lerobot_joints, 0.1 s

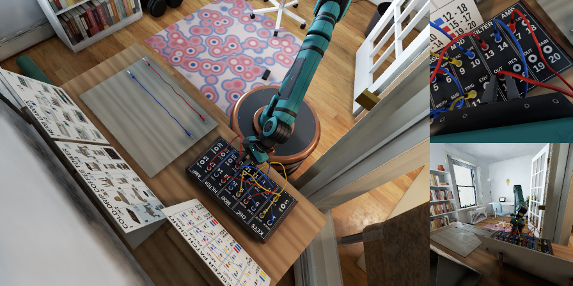R joints -12 -15 130 -32 40 -122, 572 34 89, 52 -24 -82, -42 -91 0, 18. Base. Camera 1005 149 1113, -39 -23 -89, -60 79 6
{"j1.pos": -12.4, "j2.pos": -15.2, "j3.pos": 130.3, "j4.pos": -32.0, "j5.pos": 40.4, "j6.pos": -122.4, "grip.pos": 17, "forward.pos": 0.0, "left.pos": 0.0, "turn_left.pos": 0.0}

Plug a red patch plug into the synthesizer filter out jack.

{"j1.pos": -13.6, "j2.pos": -17.1, "j3.pos": 129.6, "j4.pos": -31.6, "j5.pos": 43.0, "j6.pos": -122.6, "grip.pos": 17, "forward.pos": 0.1, "left.pos": 0.1, "turn_left.pos": 0.0}
